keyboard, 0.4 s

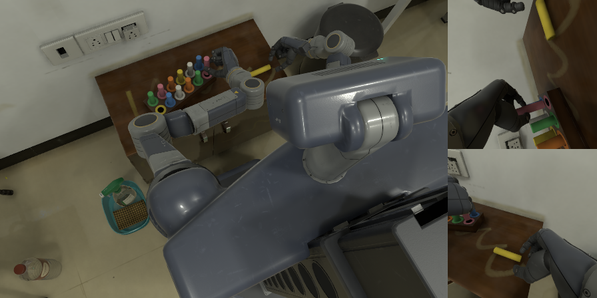R 214 1027 662, -44 87 -23, -46 0 89, 17, tips 15 24 125, 15 69 126, 7 43 74, -10 40 66, -21 39 60. L -10 984 622, -81 51 29, -34 0 -94, 6, tips 15 -32 124, 16 -60 125, 6 -45 63, -10 -42 57, -22 -41 52. Base. Camera 1479, 4 95 32, 100 -4 0

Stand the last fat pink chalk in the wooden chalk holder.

L> d1 f8 x6
